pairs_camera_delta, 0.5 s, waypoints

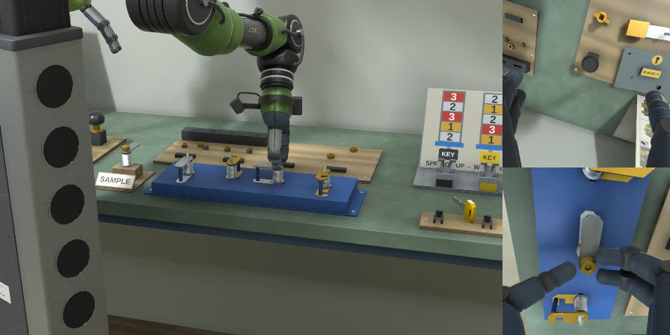R 48 -6 1414, 2 91 42, 10 -42 90, 18, tips 0 -18 129, 12 17 131, -12 17 131. L -363 -252 1630, 16 93 33, -98 11 15, 126, tips 0 75 145, 12 -74 147, -12 -74 147. Base. Camera 552, -1 -94 -35

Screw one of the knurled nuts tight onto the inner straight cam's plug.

R: position x=+2 y=+0 z=+0 rotation rx=-1.3 ry=-69.5 rz=-26.1 thumb thumb_x=+0 thumb_y=+0 thumb_z=+0 index index_x=+0 index_y=+0 index_z=+0 middle middle_x=+0 middle_y=+0 middle_z=+0 | L: position x=+0 y=+0 z=-1 | base forward=+0 left=+0 turn_left=+0.0
